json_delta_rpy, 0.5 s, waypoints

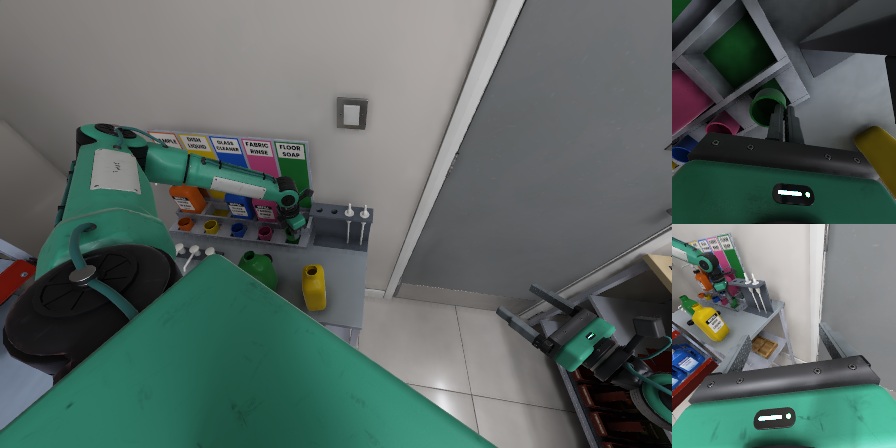R 498 -181 251, 47 83 -30, 87 -49 -1, 100. L 474 454 63, 1 0 -100, -31 -95 0, 4. Base. Camera 119 43 738, 54 35 -76, 55 -84 0

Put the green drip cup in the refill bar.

{"right": {"position": {"x": 0.2, "y": 0.1, "z": -0.1}}, "left": {"position": {"x": 1.0, "y": 1.0, "z": -16.3}, "grip": 0.00}}
